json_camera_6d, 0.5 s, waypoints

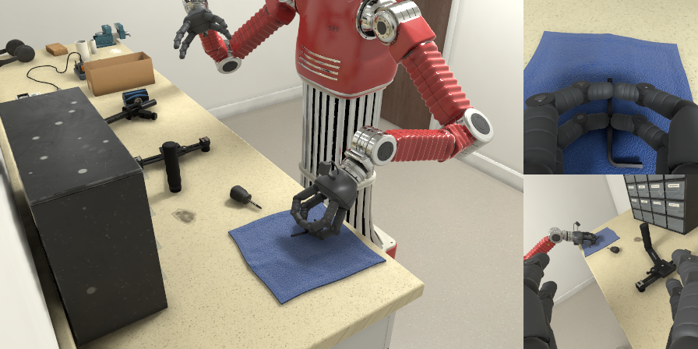R -169 -384 1362, 19 72 -67, -93 35 11, 126, tips 18 -74 147, 18 74 147, -18 74 147, -18 -74 147. L 86 117 1005, -65 76 -4, -55 -43 72, 0, tips 18 8 130, 18 -5 130, -18 -9 131, -18 8 130. Camera 666, -3 -85 -53
{"right": {"position": [-0.169, -0.384, 1.362], "rotation": [-0.315, -0.603, -0.733, -0.930, 0.349, 0.113], "gripper": 0.126, "thumb": [0.018, -0.074, 0.147], "index": [0.018, 0.074, 0.147], "middle": [-0.018, 0.074, 0.147], "ring": [-0.018, -0.074, 0.147]}, "left": {"position": [0.086, 0.117, 1.005], "rotation": [-0.524, -0.489, -0.698, -0.551, -0.431, 0.715], "gripper": 0.000, "thumb": [0.018, 0.008, 0.130], "index": [0.018, -0.005, 0.130], "middle": [-0.018, -0.009, 0.131], "ring": [-0.018, 0.008, 0.130]}}

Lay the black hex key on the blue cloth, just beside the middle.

{"right": {"position": [-0.169, -0.384, 1.362], "rotation": [-0.315, -0.603, -0.733, -0.930, 0.349, 0.113], "gripper": 0.126, "thumb": [0.018, -0.074, 0.147], "index": [0.018, 0.074, 0.147], "middle": [-0.018, 0.074, 0.147], "ring": [-0.018, -0.074, 0.147]}, "left": {"position": [0.086, 0.121, 1.008], "rotation": [-0.525, -0.487, -0.698, -0.552, -0.429, 0.715], "gripper": 0.000, "thumb": [0.018, 0.007, 0.129], "index": [0.018, -0.002, 0.129], "middle": [-0.018, -0.006, 0.129], "ring": [-0.018, 0.005, 0.129]}}
